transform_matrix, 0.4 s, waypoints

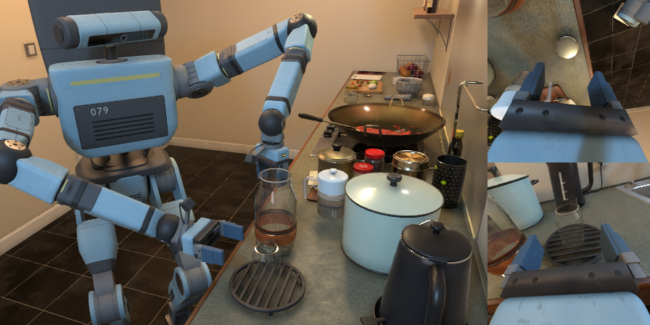R 720 135 100, 76 65 0, 65 -76 0, 94. L 501 365 129, 1 0 -100, -96 -26 -1, 72. Camera 1445 -132 640, -84 36 -40, 41 91 -3
right matrix: 0.000 0.653 0.758 0.720 -0.003 -0.758 0.653 0.135 1.000 -0.002 0.002 0.100; gripper: 0.094
left matrix: 0.262 -0.965 0.006 0.501 -0.965 -0.262 0.000 0.365 0.002 -0.006 -1.000 0.129; gripper: 0.072

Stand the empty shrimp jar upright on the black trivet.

right matrix: -0.001 0.655 0.755 0.702 -0.003 -0.755 0.655 0.119 1.000 -0.002 0.003 0.114
left matrix: 0.264 -0.965 0.002 0.485 -0.965 -0.264 -0.001 0.361 0.002 -0.002 -1.000 0.201
